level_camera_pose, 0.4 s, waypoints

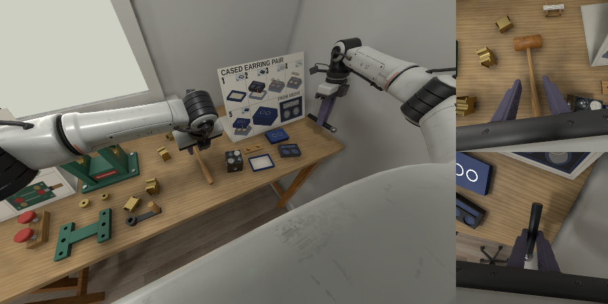R 404 431 509, 12 98 -17, 83 0 56, 18. L -109 423 353, -20 91 37, 88 0 47, 44. Base. Head -24 52. Camera 517, 0 78 62, 100 0 0
R601608377512598483583500556018 L473606338480591537588500547044 B500500500 E500500

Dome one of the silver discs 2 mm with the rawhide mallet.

R601607377512598483583500556000 L471624341481591538589500546044
